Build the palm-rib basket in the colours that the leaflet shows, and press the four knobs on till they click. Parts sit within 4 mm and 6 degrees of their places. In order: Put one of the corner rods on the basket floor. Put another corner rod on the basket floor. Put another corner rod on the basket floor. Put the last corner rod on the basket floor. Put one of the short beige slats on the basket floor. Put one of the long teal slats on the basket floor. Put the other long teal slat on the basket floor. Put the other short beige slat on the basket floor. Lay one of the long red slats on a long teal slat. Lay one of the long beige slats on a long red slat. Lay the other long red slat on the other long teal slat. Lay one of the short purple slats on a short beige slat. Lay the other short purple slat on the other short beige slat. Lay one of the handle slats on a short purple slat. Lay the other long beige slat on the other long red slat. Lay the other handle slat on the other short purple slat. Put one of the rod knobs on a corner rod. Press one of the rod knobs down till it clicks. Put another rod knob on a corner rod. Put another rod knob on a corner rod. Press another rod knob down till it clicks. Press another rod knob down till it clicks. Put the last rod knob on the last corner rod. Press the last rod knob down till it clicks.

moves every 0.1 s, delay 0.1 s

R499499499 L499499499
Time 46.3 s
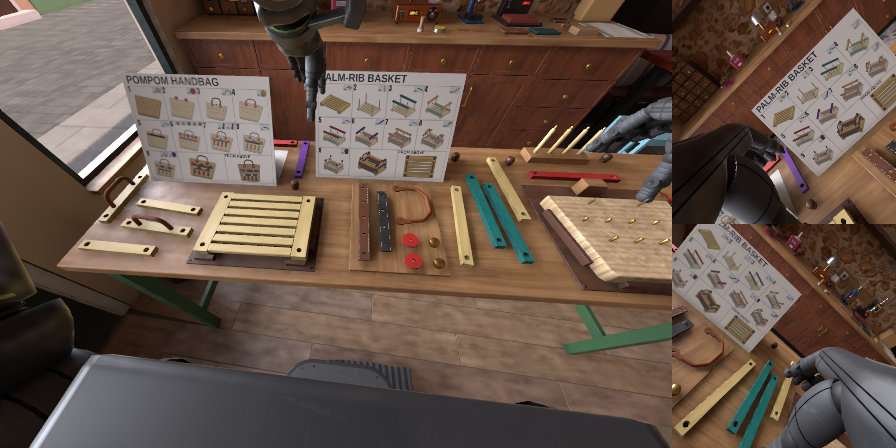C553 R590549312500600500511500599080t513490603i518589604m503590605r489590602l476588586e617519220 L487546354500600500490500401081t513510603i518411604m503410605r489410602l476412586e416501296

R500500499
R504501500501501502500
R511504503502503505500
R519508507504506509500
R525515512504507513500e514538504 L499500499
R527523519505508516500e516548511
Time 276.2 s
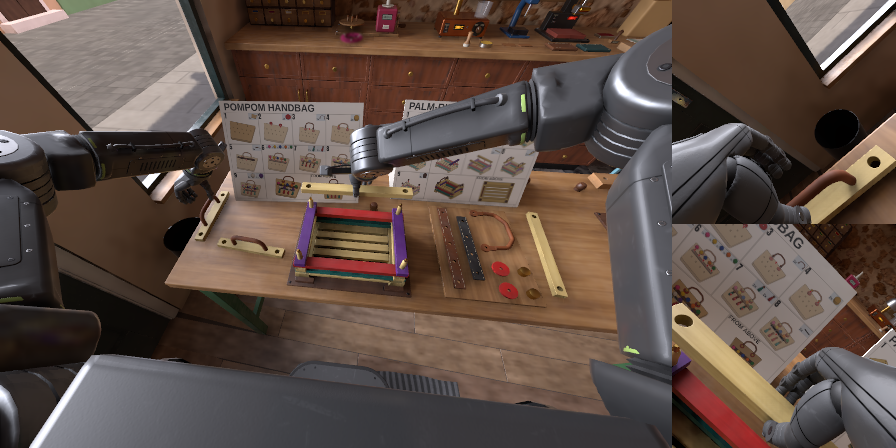C553 R509601356500600500505500600022t513523604i518557605m503558605r490557603l477555592e570523302 L397622370500600500599500489038t512486605i517435605m503435605r490436602l477433592e395545303

hold
R500505498500501500500 L501506499t500496499m500501499r500501500l500502500
R500510498500502500500 L501515499t501491499i500503500m500502500
R500514498500503500500 L501524499t500497500i501500500m500501500
R500515499 L501529499500499500500t500495499i500503500m500501500
R501515499 L501531499t500504500i500501500
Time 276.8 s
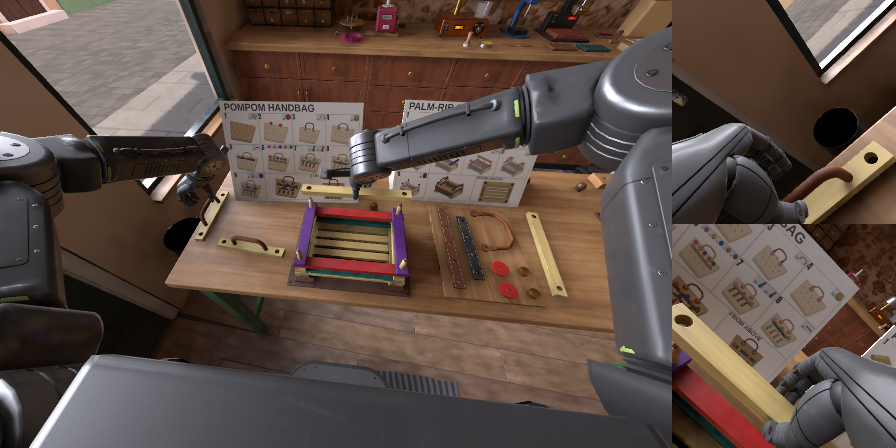C553 R509604355500600500507500600022t513523604i518557605m503558605r490557603l477555592e568526303 L397627370500600500599500489032t513481604i518437605m503437605r490436602l477435592e396549304

R501514498 L501530498t500503500i500501500
R501513498 L501526498
R501512498 L501521498
R501508499 L501514499
L501509499
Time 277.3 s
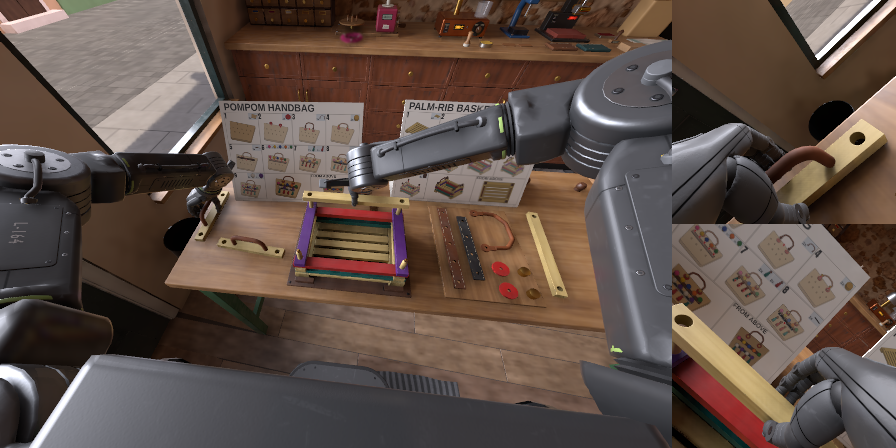C553 R509610355500600500508500600022t513523604i518557605m503558605r490557603l477555592e568529304 L397639369500600500599500490034t513484604i518438605m503437605r490436602l477435592e399555306

Le506501505
hold
hold
hold
hold
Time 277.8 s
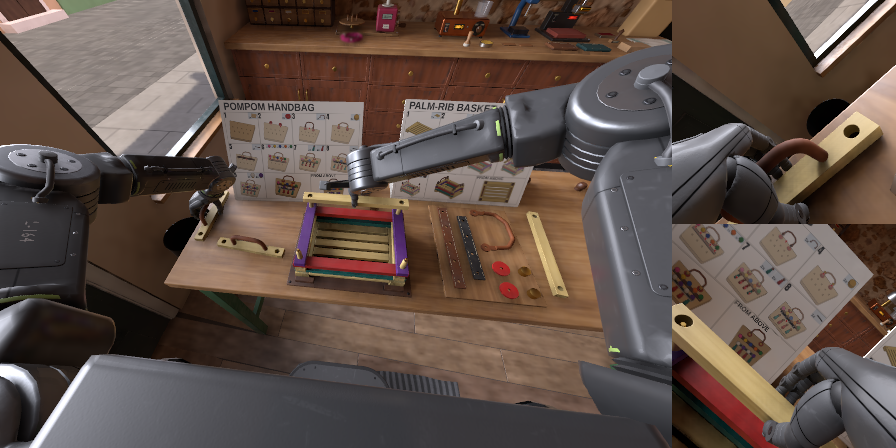C553 R509611355500600500508500600022t513523604i518557605m503558605r490557603l477555592e568529304 L397640370500600500599500490034t513484604i518438605m503437605r490436602l477435592e400554307

R501510499 Lt500498500i500502500m500502500r500502500
R501519499e501522506 Lt500492500i500508500m500508500r500508500l500506500
R501522499e503527506 Lt500498500i500501500m500500501r500506500
R501517499t501509498i499494498m501497499r500497499e505523504 Lt500494499i500503500m500501500r500505500l500506499
Re504515502 Lt500501500m500503500l500501499
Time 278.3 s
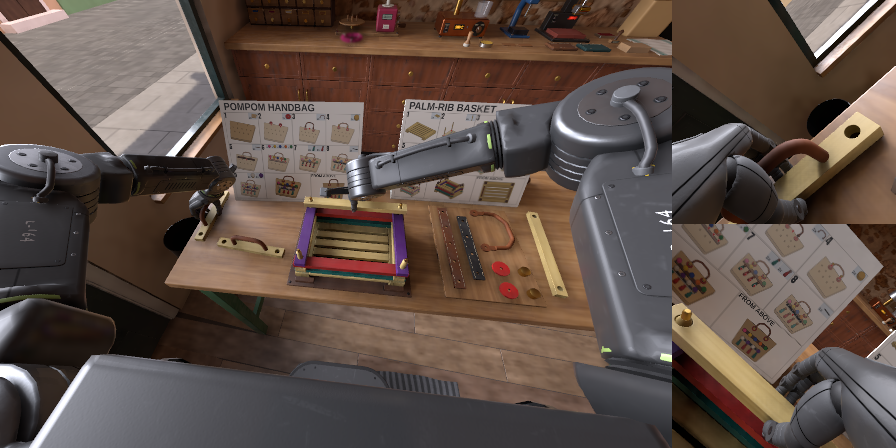C553 R509616355500600500508500600022t513523604i518557605m503558605r490557603l477555592e568534305 L397640370500600500599500490026t513480604i518441605m503441605r490442602l477440592e400554307

Lt500501500i500499500m500506500r500499500l500504500
Li500499500
Lt500498500i500501500m500500499r500499500l500504500
Lt500492499i500504499m500500499
Lt501488498i500506499m500501499r500501500
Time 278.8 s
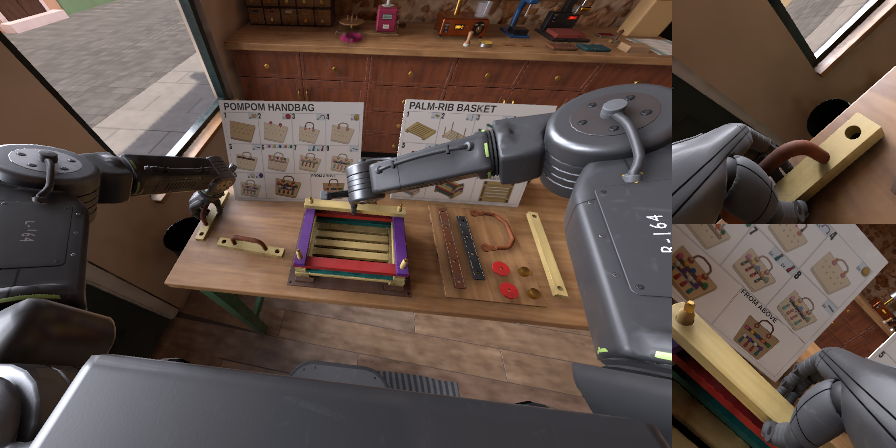C553 R509618355500600500508500600022t513522604i517557605m504557604r489556602l477555592e569538306 L397640370500600500599500490024t513480604i518442605m503443605r490442602l477446592e400554307

Rt500505499i500498500m500499500r500499500 Lt501488497i500506499m500503499
Rt500501500i500500501m500500501r500500501 Li500506499m500505499l500501500
R501498499t500499500i500501500m500501500r500501500l500501500 Li500507499r500501500
Rt500498500i500501500m500502500r500502500l500502500
R501492499t500498500i500502499m500503499r500503499l500503500
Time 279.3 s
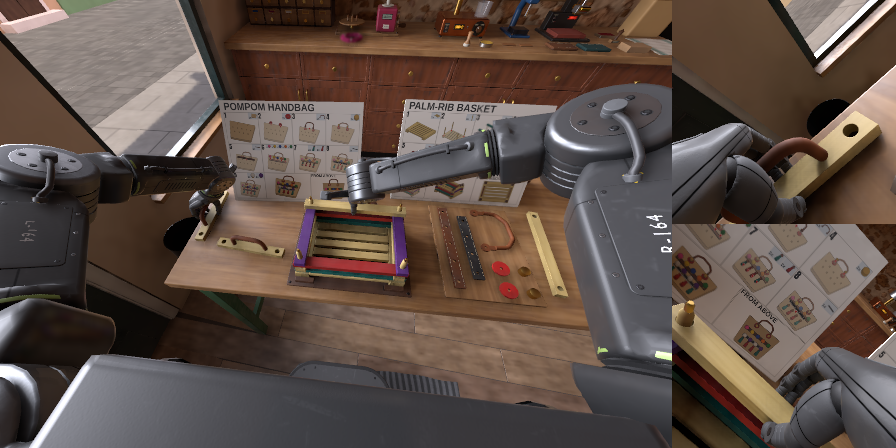C553 R509617355500600500508500600025t513520604i517558605m504558605r489557603l477556592e569537306 L397640370500600500599500490022t513478604i518443605m503443605r490442602l477447591e400554307

R501483499t500497500i500503500m500503500r500503500l500504500
R504470498500503500500t500494500i500505500m500505500r500507500l500510500
R511457497500507500500e509474491
R528454495500513500500i500503500m499503500e518471486
R550461492500518500500e532474480
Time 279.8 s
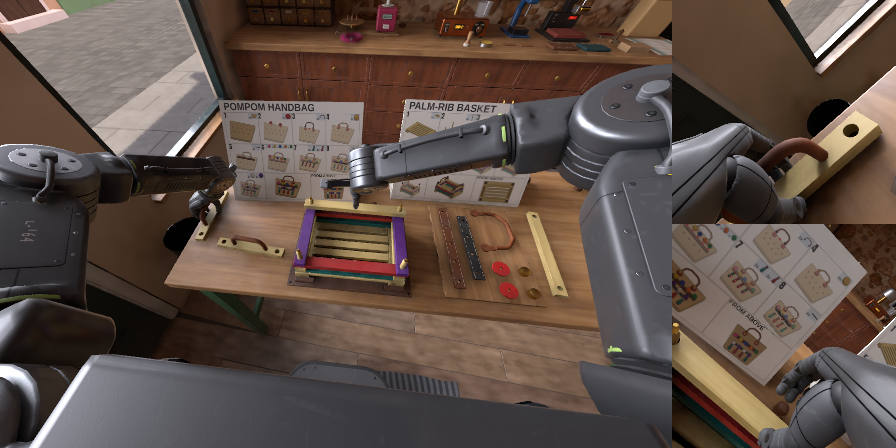C553 R511608355500600500512500599036t513515604i517563605m504564605r489564602l477566592e571533304 L397640370500600500599500490022t513478604i518444605m503443605r490442602l477447591e400554307

R568475489500522500500e543483476
R580491488500525500500i500501500e547493474
R584503487500527500500e545501475
R585512487499529499500e542508476
R584515487499531499500e539510476
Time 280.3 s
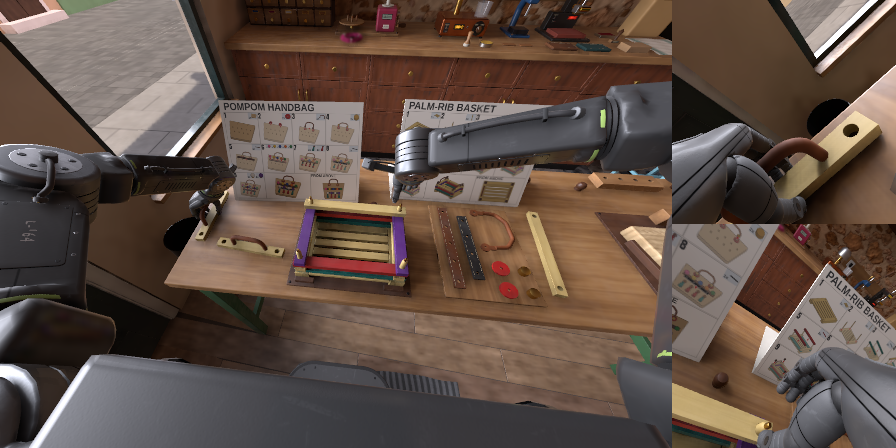C553 R538601351499600501543500591038t513514604i517565605m503564605r489565602l477567592e587526295 L397640370500600500599500490022t513478604i518444605m503443605r490443602l477447591e400554307

R584517487499532499500e536512476
R584517487500533499500e534513475
R585517486500533499500e531513475
R585517486500534499500e528515476
R585517486500534499500e525513476
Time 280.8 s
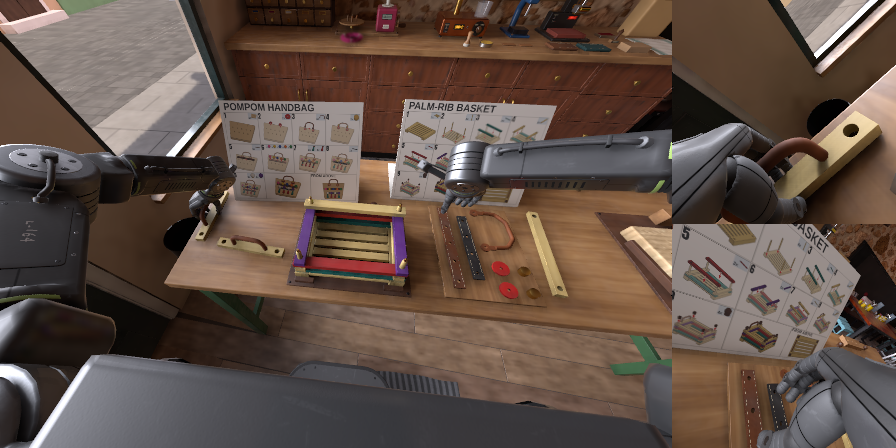C553 R575608346499600500580500560038t513514604i517565605m503564605r489565602l477567592e605532282 L397640370500600500599500490022t513478604i518444605m503443605r490443602l477447591e399554307

R585517486500534499500e521515479
R584517486500533499500e518515481
R584517486500532499500e516516483
R585517486500531499500e513516486
R585517486500530499500e510516490
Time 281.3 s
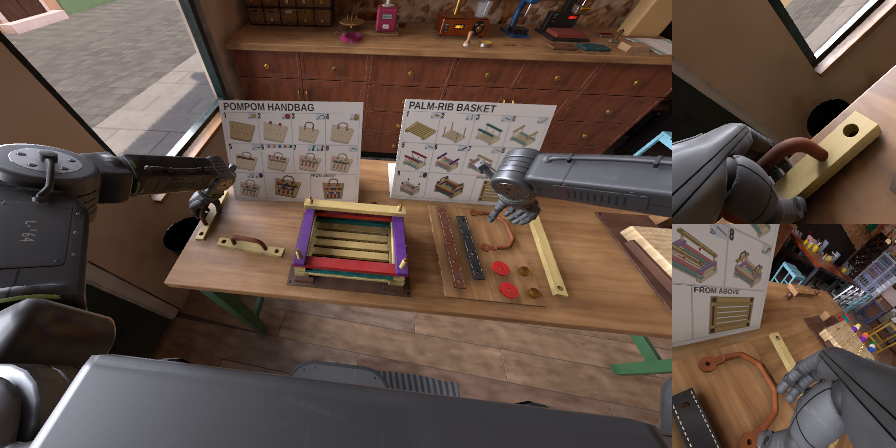C553 R609615341499600500598501518038t513514604i517565605m503564605r489565602l477567592e613537273 L397640370500600500599500490022t513478604i518444605m503443605r490443602l477447591e399554307

R585517486500528499500e507517494
R581518487500526499500e503517500
R577520487500522499500e500518505
R563521489500518499500
R545522492501513498500
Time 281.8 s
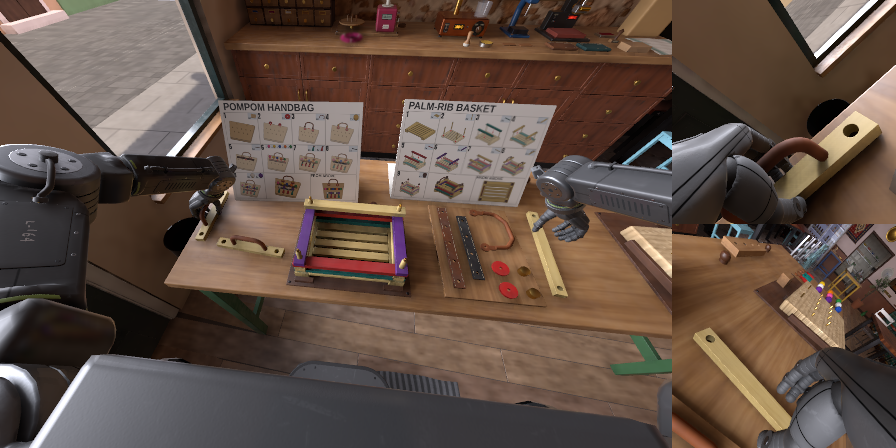C553 R640623336499600500599501483038t513514604i517565605m503564605r489565602l477567592e614544272 L397640370500600500599500490022t513478604i518444605m503443605r490443602l477447591e399554307

R526519494501508498500
hold
R504505498500502499500
hold
hold
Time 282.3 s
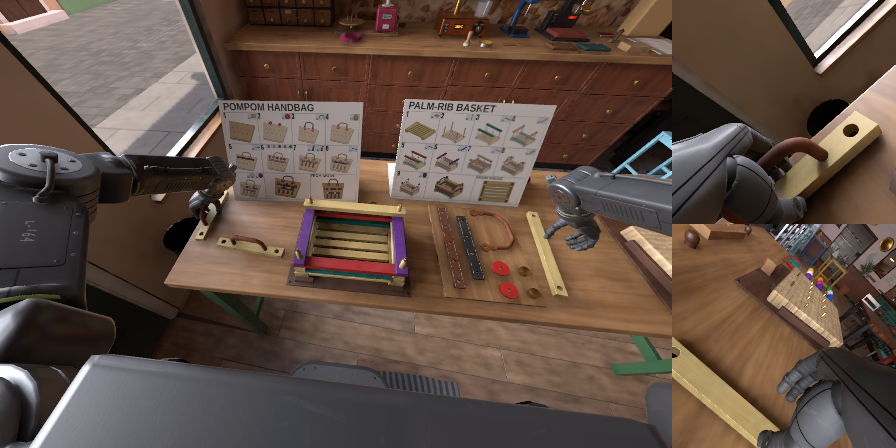C553 R647628335500600500597500476038t513514604i517565605m503564605r489565602l477567592e613548274 L397640370500600500599500490022t513478604i518444605m503443605r490443602l477447591e399554307

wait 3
L499500498
R499499499
hold
L499499499
hold
hold
R500505498t500502500r500498500l500498500
R500512498t500507499i500497500m500499500 Lt499490498i499507498r500501500
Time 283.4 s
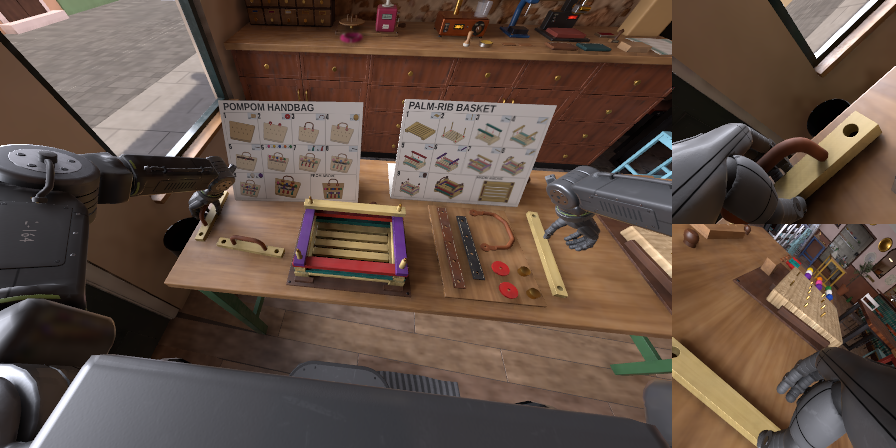C553 R647628335500600500597500476038t513514604i517565605m503564605r489565602l477567592e613548274 L397640370500600500599500490022t513478604i518444605m503443605r490443602l477447591e399554307

R500519498501501500500t500501500i501500500m500500501e498517504 Le502501501
R500523498t500505499i500497500m500499500e498522503
R501523498t500498500i500499500m500499500e497520504
R501521498
R500516499 Lt501489497i500506498r500501500
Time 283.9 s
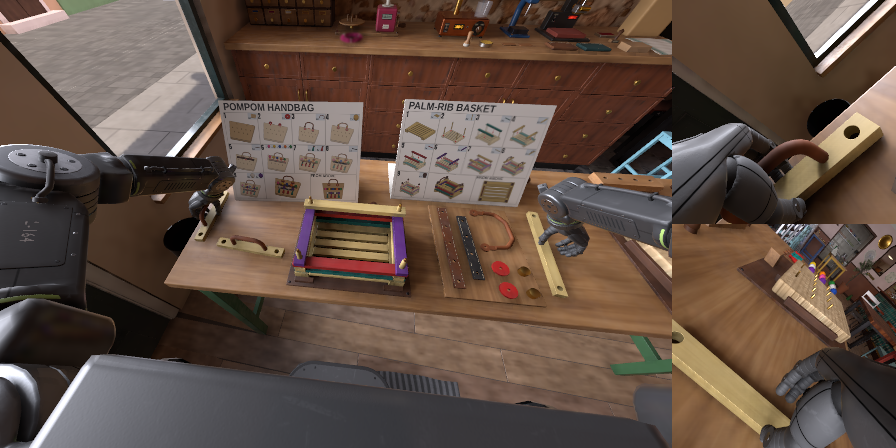C553 R647637335500600500597500475032t513517604i518562605m503563605r489563602l477565592e612554275 L397640370500600500599500490022t512478604i517444605m503444605r490443602l477447591e399554307

R499511499500500500500
R499506499
hold
hold
hold
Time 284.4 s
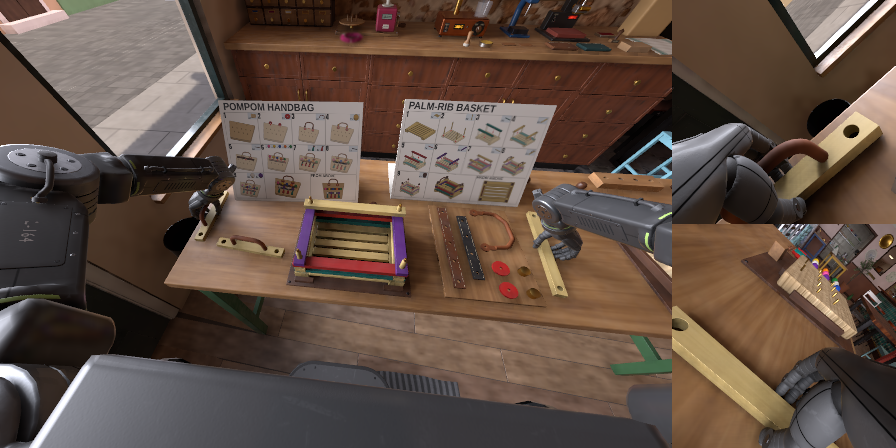C553 R647640335500600500597500475033t513516604i518562605m503563605r489563602l477565592e612556276 L397640370500600500599500490022t512478604i518444605m503444605r490443602l477447591e399554307

Rt500501500i500498500m500498500r500497500l500497500
Rt500507500i500493500m500492500r500494500l500495500
Rt500501500i500499500m500499500l500495500
Rt500505500i500498500m500499500r500495500l500496500
Rt500502500i500497500m500497500r500496500l500496500
Rr500496500l500495500
Rt500498500i500496500r500499500
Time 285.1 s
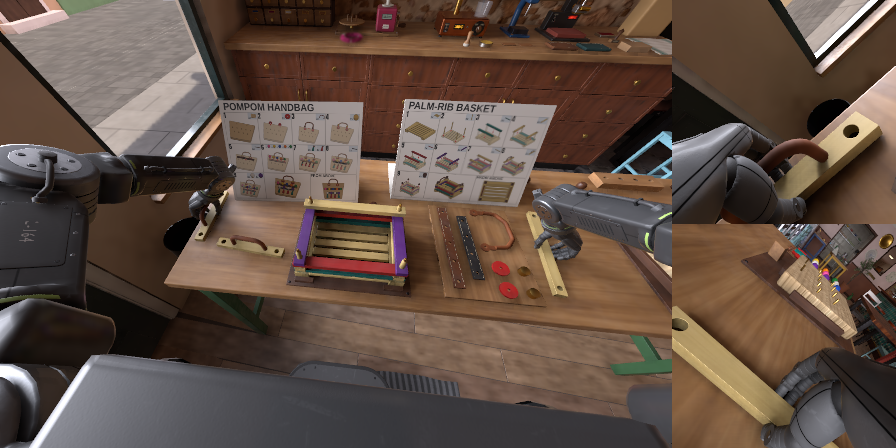C553 R647640335500600500597500475025t513520604i518557605m503558605r489557603l477558592e612556276 L397640370500600500599500490022t512478604i518444605m503444605r490443602l477447591e399554307

Rt500501500i501500500m500501500r500498499l500497500
Rt500506499i500499500m500500499r500498499
Rt501512498i500497499m500499499
Rt501513497i499495498m500497499
Ri500494498
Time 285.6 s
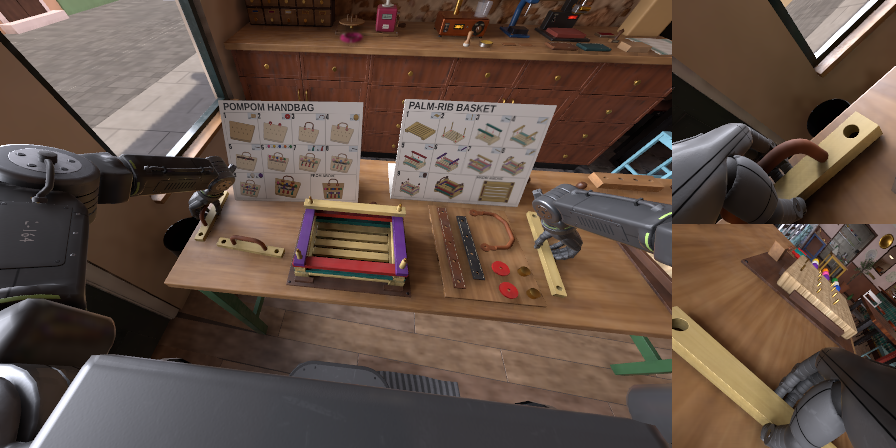C553 R647640335500600500597500475022t513521604i518556605m503557605r489556602l477554592e612556276 L397640370500600500599500490022t512478604i518444605m503444605r490443602l477447591e399554307

Ri500493498m500496499r501497499l500499500
hold
Rt500510498
hold
hold
R499488499
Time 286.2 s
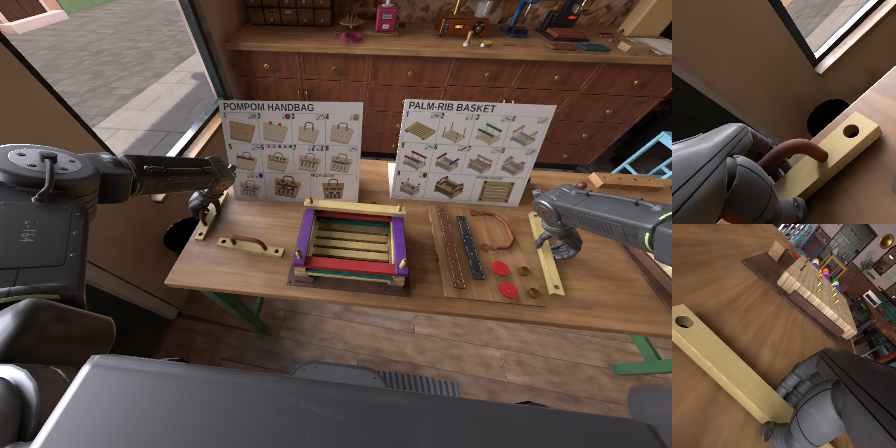C553 R647640335500600500597500475022t513521604i518556605m503556605r490555602l476553592e612556276 L397640370500600500599500490022t513478604i518444605m503444605r490443602l477447591e399554307

R498476499500499500500
R492458498500495500500
R482446496500490500500
R463442493500484500500e516469470
R445445491500479500500e514471469
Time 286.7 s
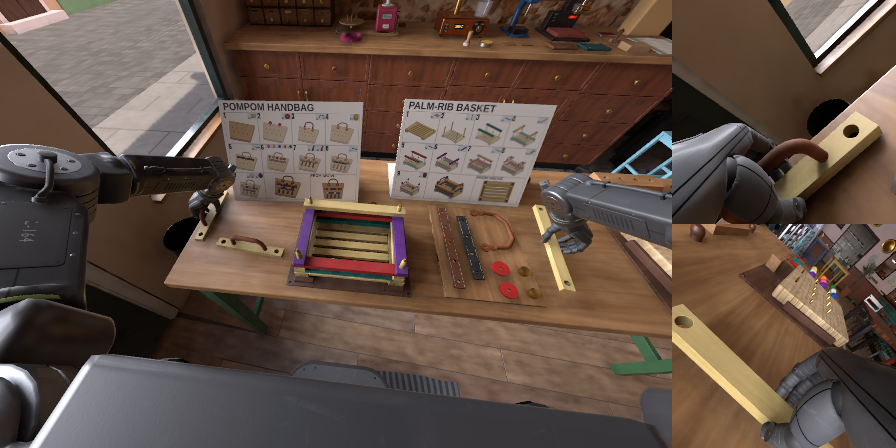C553 R644627335500600501598500481022t513521604i518556605m503556605r490555602l476553592e616548268 L397640370500600500599500490022t513478604i518444605m503444605r490443602l477447591e399554307

R429455489500476500500t499512497m500498500r500499500e508468476
R420465487499473501500e502466485
R415474486499472501500e496467496
R413478486499470501500e493470502
R412481485499469501500e490475508
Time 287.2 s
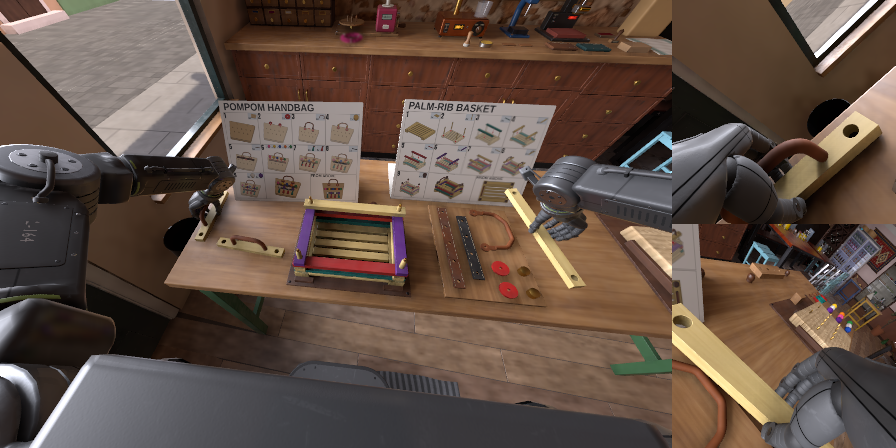C553 R618612332501600501599499513022t513521604i518556605m503556605r490556602l476553592e618538262 L397640370500600500599500490022t513478604i518444605m503444605r490443602l477447591e399554307

R412481485499468501500e488477512
R412482485499467501500e485478517
R412481486499466501500e481478522
R412482485499466501500e475479528
R411482486499466501500e467470532
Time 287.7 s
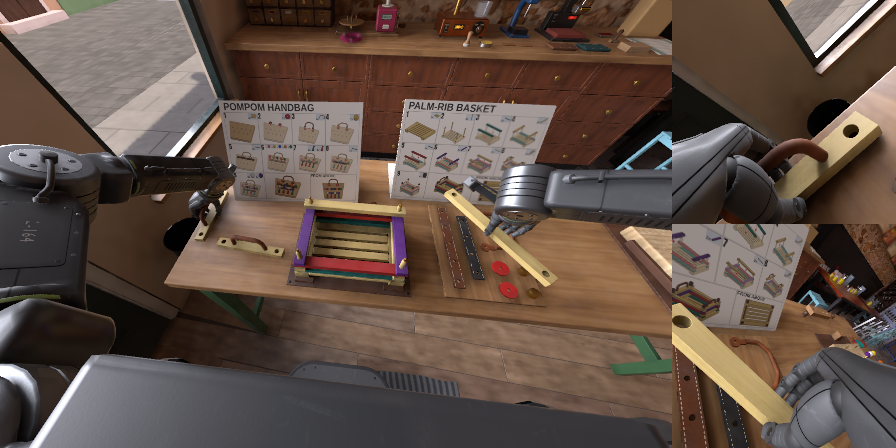C553 R583604327500600501584499554022t513521604i518556605m503556605r490556602l476553592e614528267 L397640370500600500599500490022t513478604i518444605m503444605r490443602l477447591e399554307

R412482485499466501500e458465534
R412482485499467501500e453466534
R412482485499468501500t500511497i500494499m501497499r500497499e448467532
R411482485499469501500e439466530
R411484485499471501500e435470528 L500499499
